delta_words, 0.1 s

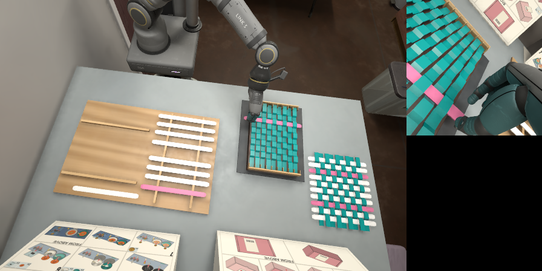R 200 631 299, 0 100 0, -16 0 -99, 12, tips 12 22 105, 13 56 105, 5 37 62. Base. Camera 690, 4 94 33, 100 -5 0

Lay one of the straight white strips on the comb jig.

R left 3 up 1 away 2 ccw 1 open 1t500499500i500501501m500500499 B500500500
